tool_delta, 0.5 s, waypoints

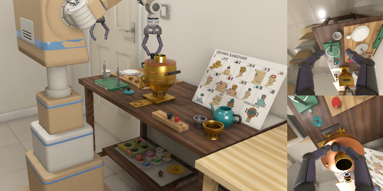R 50 370 1667, 0 100 0, 99 0 17, 21, tips 0 -18 146, 0 19 146. L -271 362 2054, 13 97 -22, 88 -1 48, 56, tips 0 37 146, 0 -36 147. Base. Camera 1392, 0 34 94, 100 -1 0

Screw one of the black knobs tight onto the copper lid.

R500500500500501569484t500512496i500483494 L500500500500500500501t500500500i500500500 B500500500
